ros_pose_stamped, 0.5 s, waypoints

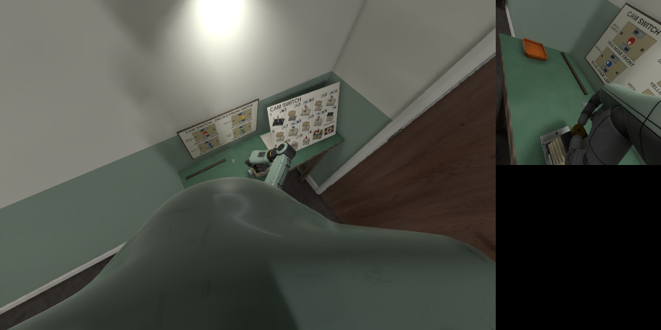R 504 -155 71, 2 3 -100, 56 83 3, 11, tips 23 36 128, 24 77 131, 8 54 75, -13 52 67. Camera 92 -14 965, 44 -10 -89, -22 -98 0
pose: {position: {x: 0.5042, y: -0.1551, z: 0.0714}, orientation: {x: 0.294, y: 0.956, z: 0.014, w: 0.003}}
gripper: {position: 0.0106}
thumb: {thumb_x: 0.0230, thumb_y: 0.0359, thumb_z: 0.1280}
index: {index_x: 0.0239, index_y: 0.0768, index_z: 0.1305}
middle: {middle_x: 0.0083, middle_y: 0.0544, middle_z: 0.0755}
ring: {ring_x: -0.0135, ring_y: 0.0515, ring_z: 0.0670}

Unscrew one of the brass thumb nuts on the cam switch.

pose: {position: {x: 0.5021, y: -0.1564, z: 0.0711}, orientation: {x: 0.624, y: 0.782, z: 0.011, w: 0.010}}
gripper: {position: 0.0139}
thumb: {thumb_x: 0.0231, thumb_y: 0.0340, thumb_z: 0.1280}
index: {index_x: 0.0231, index_y: 0.0788, index_z: 0.1305}
middle: {middle_x: 0.0083, middle_y: 0.0529, middle_z: 0.0815}
ring: {ring_x: -0.0135, ring_y: 0.0505, ring_z: 0.0720}
